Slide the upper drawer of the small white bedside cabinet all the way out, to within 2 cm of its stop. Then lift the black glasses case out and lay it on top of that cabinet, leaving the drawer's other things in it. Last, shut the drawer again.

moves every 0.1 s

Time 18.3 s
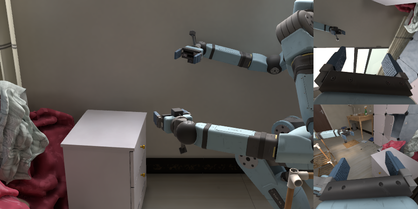C521 R538600672449507415414491551094e660616703 L515624549469507595405498469094e624618474

hold
L498499501501499498500
L495498501502497494496
L491498504503495490500
L488500507505493487496
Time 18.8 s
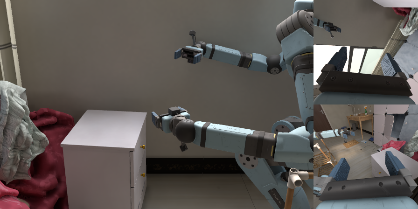C521 R538600672449507415414491551094e660616703 L512623550464507593407510464086e623617473

L486504512505491486500
L486508517503490486495
L487515523501488487500
L488523529499487488496
L489529534498486490500
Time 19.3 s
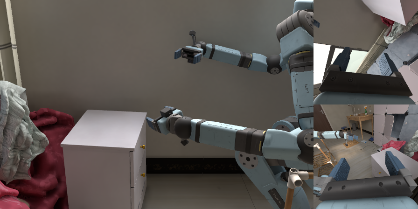C521 R538600672449507415414491551094e660616703 L504632563448514584423533446077e614614471

L491532537496486492497
L494534538495487494500
L496534538494488495496
L497535537493489496500e429471509
L498536535493490498497e443490522
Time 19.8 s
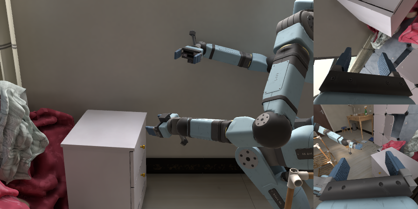C521 R538600672449507415414491551094e660616703 L501651584432528568441534427067e584602471

L498536534492490498500e457507530
L498535534492490498497e472520535
L499535535492490498500e485531539
L499535536492491499497
L500536536492491499500
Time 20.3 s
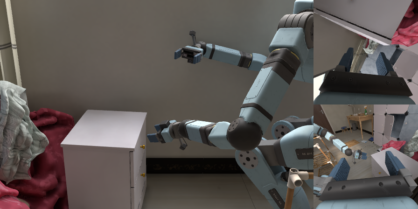C521 R538600672449507415414491551094e660615703 L500670603421538549457523413061e571615491

L500535536492491498497
L500534536492491498500
L499534536493490498497
L500535536493490498500
L500535536493490499496
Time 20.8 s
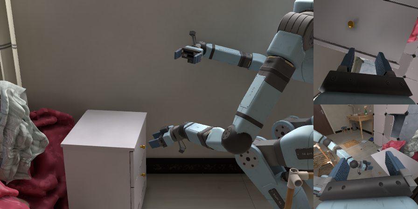C521 R538600672449507415414491551094e660616703 L500690624416546528475511404051e573634520

L500534536493490499500
L500534535493490498500
L501529530494492498500
L501521522495494499500
L500512512
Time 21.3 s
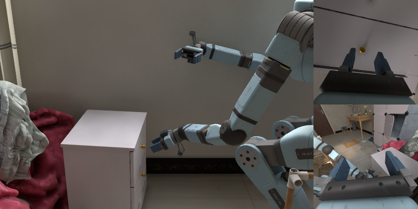C521 R538600672449507415414491551094e660616703 L500705640414549510489500401051e577642550

hold
L500501501
L500500500
L500500500500499500496
L495503501
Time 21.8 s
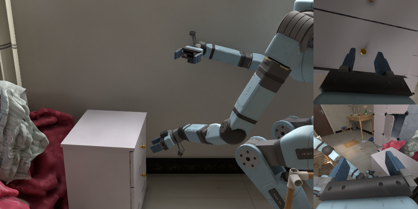C521 R538600672449507415414491551094e660616703 L499706640414550509490500401049e577642552

L487507503500500500494
L480509504
L476509505
L479506505
L487503503
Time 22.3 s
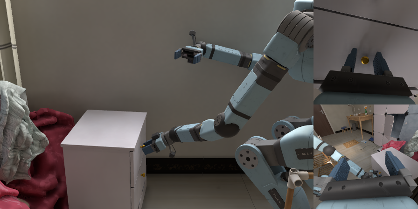C521 R538600672449507415414491551094e660615703 L489710643414550509490500401045e573639562

L493500501
hold
hold
L500501499500500499460
L500501499500500500460
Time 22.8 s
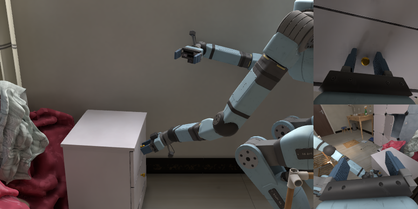C521 R538600672449507415414491551094e660615703 L487710643414550509490500401034e572638563

L500500500500500500460
L500500500500500500476
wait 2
L502500500
L511500499
L522500498500500499500
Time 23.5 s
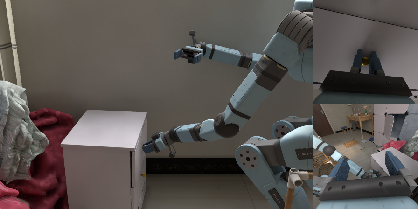C521 R538600672449507415414491551094e660616703 L491710642414550509490500401020e573639561

L534500497499500495500
L542500496499500490500
L546500496499500488500
L546500496499500488500
L546501496499500487500
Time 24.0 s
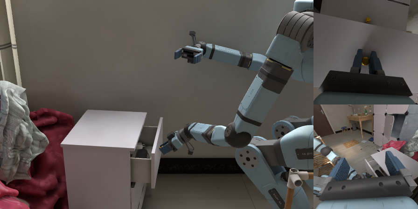C521 R538600672449507414414491551094e660616703 L514710640425565507490500400020e581644550

L546501496499500487500
L546501496499500487500
L546501496499500487500
L542501497499501490500
L535501498499501493500
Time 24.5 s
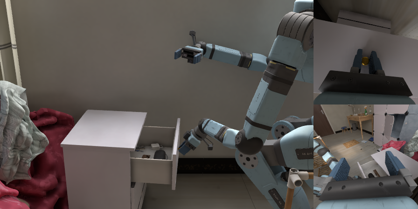C521 R538600672449507414414491551094e660616703 L537710637439579506490500400020e590647541

L524501499
L514501500
L507501501
hold
hold
L501501502500500499520
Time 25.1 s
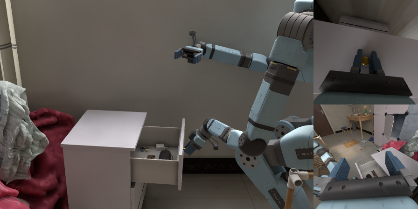C521 R538600672449507415414491551094e660616703 L542710637441580506490500400020e593647540

hold
hold
hold
L502498499500499499508
L510491498502496497500
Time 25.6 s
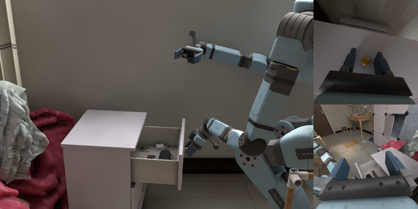C521 R538600672449507415414491551094e660616703 L544709637442581505492500400048e593647540

L517483498504493496513
L520475498505489494500
L517471497506486492508e519505497
L509471497507485491500
L502473498507485491508
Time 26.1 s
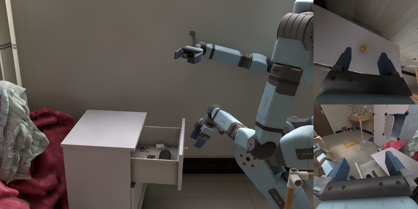C521 R538600672449507414414491551094e660616703 L552695635453588503516512402077e601649538

L497474498507485492500
L495475498507486492507
L493477499506486492500
L491478499506485491505
L489480499507485491500
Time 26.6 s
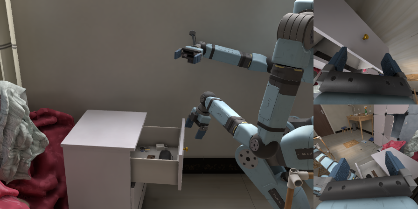C521 R538600672449507415414491551094e660616703 L548682635467594504545519413089e604651542

L486483499507485492503e506502515
L482487500507485492500
L480490500507486492500
L477494500506486492500
L474497501506485492500
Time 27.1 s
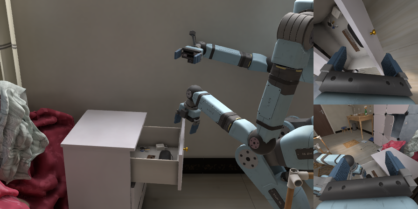C521 R538600672449507415414491551094e660616703 L537676634481598509570520432092e605651550

L471500501507485492500
L470501501507486492500
L470503501507486491500
L470506501507485492500
L472510501507485492500e492496520
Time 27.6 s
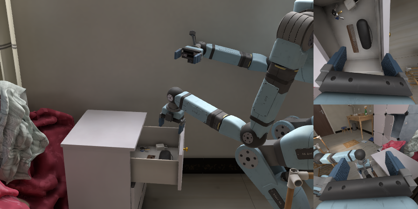C521 R538600672449507415414491551094e660616703 L520678635493598519589514457092e599649561

L475516501507485492500e494496519
L480525501507485492500e496497515
L485534501507486492500e498498512
L493543501506487493500e501499510
L498546501505489494500e502499508
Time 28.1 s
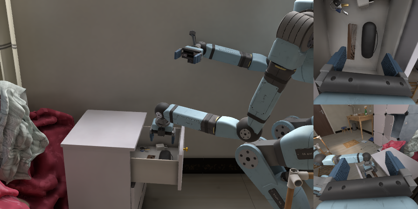C521 R538600672449507415414491551094e660616703 L512696636502595531599503484092e597648569

L500538500504491496500
L501526500502494498500
L501513500501497499500
hold
hold
hold
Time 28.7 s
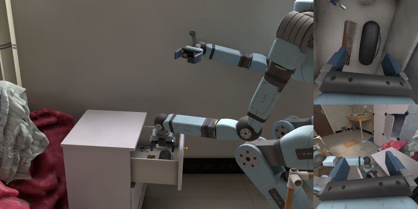C521 R538600672449507415414491551094e660616703 L512706636503594534600500492092e597647571

L504507505500501500496
L507516509500501500494e498499501
L507525510500501500500e496498502
L506531508
L505530506
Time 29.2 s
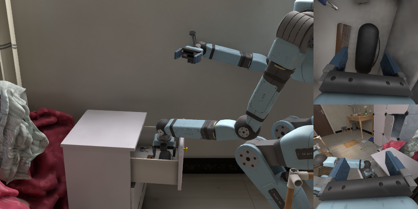C521 R538600672449507415414491551094e660616703 L515716640503594534600500490086e595647573

L503525503
L501517500
L500509500
L499504500
hold
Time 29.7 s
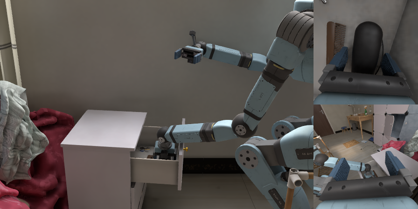C521 R538600672449507415414491551094e660616703 L516724641503594534600500490086e593646574

hold
L501500500500500500460
L501500500500500500460
L500500500500500500460
L500500500500500500490
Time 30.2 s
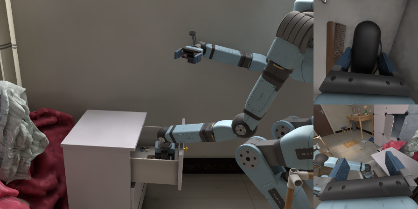C521 R538600672449507415414491551094e660616703 L516724641503594534600500490068e593646574

L500498500500500500490
L499487500500500500490
L498473500
L498459501
L499450501
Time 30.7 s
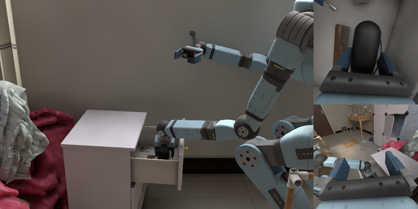C521 R538600672449507414414491551094e660616703 L515713641503594534600500490068e596647572

L499447500e508503498
L498447500500498500500e505502500
L499447501500495499500e496501491
L498447500500493499500e493500491
L492448500500491500500
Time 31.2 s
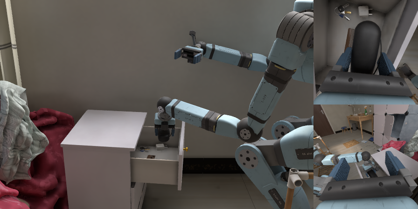C521 R538600672449507414414491551094e660616703 L515684641501594534600500497068e597648569

L482452500500489500500
L466467500500487500500
L453483499500485500500
L447495499500485500500
L446501499500486500500
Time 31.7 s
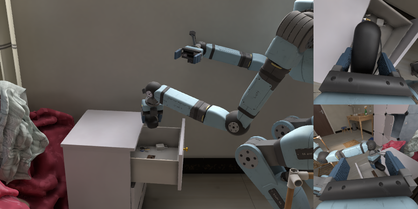C521 R538600672449507415414491551094e660616703 L495669640493594533598500522068e584642576

L445503498500486501500
L445503498500486501500
L445502498500485501500
L448502498500486501500
L459502498500489501500
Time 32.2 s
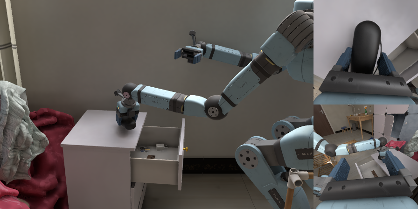C521 R538600672449507415414491551094e660616703 L465671639484594530588500547068e563628583

L471501498500492501500
L485501499
hold
L500500500
hold
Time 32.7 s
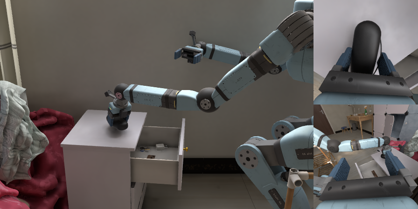C521 R538600672449507415414491551094e660616703 L457671639482594529585500553068e557622585

hold
L500503500
L500507500
L500511500
L500513500
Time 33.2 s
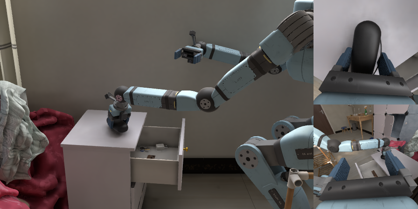C521 R538600672449507415414491551094e660616703 L457675639482594529585500553068e557622585

L500510500
L500507500500500500526
hold
L500501500
hold
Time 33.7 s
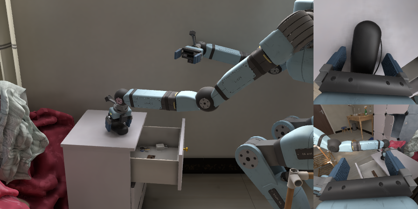C521 R538600672449507415414491551094e660616703 L457678639482594529585500553094e556621585

hold
Le498500495
Le494499487
Le491499482
L500500500e490498482
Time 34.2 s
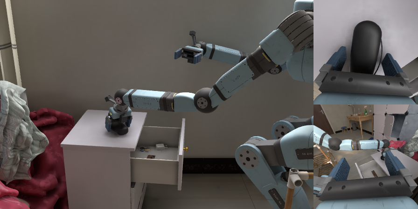C521 R538600672449507415414491551094e660616703 L457678639481594528585501553094e554621580

Le490497483
Le489495483
Le489494483
L500496500e490495485
L500484500e494497487
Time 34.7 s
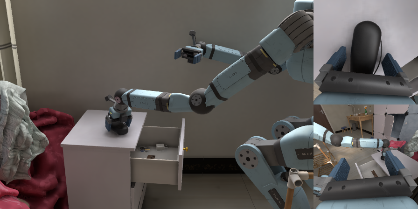C521 R538600672449507415414491551094e660616703 L457677639482594528585501553094e548619571

L504474500501499500500
L518473499501495500500
L533481498501492500500
L544494497501490501500
L550505497501488501500
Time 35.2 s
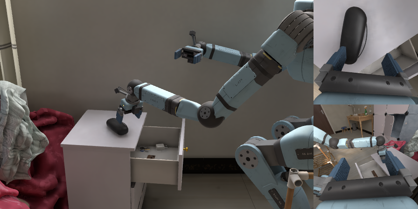C521 R538600672449507414414491551094e660616703 L473667638476593527577501564094e556628559

L552509497501487501500
L553509497501487501500
L553509497501487501500
L553510496500487501500
L552509496500487501500
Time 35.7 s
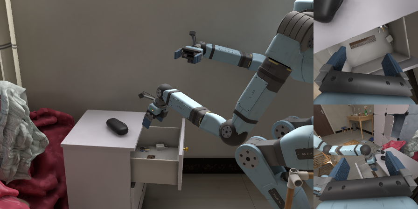C521 R538600672449507414414491551094e660616703 L502672636468592521559501581094e577642549

L552509497501487501500
L552509497501487501500
L553509496501487501500
L552509496501487501500e542511492
L551511496500486501500e539508492
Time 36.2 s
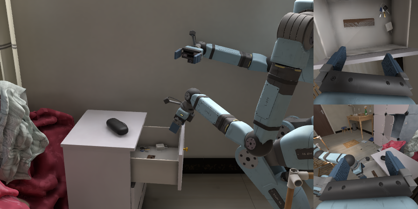C521 R538600672449507414414491551094e660616703 L531676634461591514536501593094e600650544

L550516495500484502500e542507494
L543524495501484502500e537505494
L528536497501487501500e516502492
L511544498500490501500e497499493
L494539500500493501500e490499500
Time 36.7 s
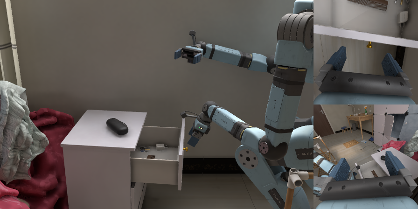C521 R538600672449507415414491551094e660616703 L546694632456590505512501599094e613652541

L482527502501497500500
L473512503
L466503503
L456500504
L451499504
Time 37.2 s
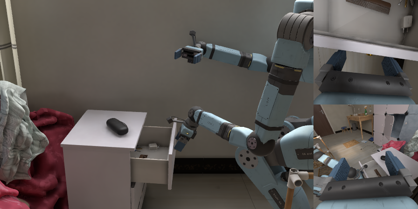C521 R538600672449507415414491551094e660616703 L528699635457590505511500599094e603651546

L450499505
L450499505
L449499505
L450499505
L453499505
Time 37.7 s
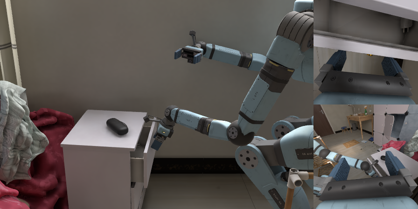C521 R538600672449507415414491551094e660616703 L501699637457590505511500599094e585645557

L458499504
L468498503
L478498501
L487499501
L494498501
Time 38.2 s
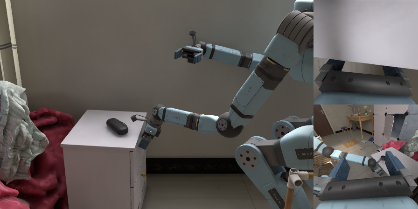C521 R538600672449507415414491551094e660616703 L488699638457590505511500599094e576641564

L503496500500499501500e500501495
L515491499
L532487497
L541486496
L542486496
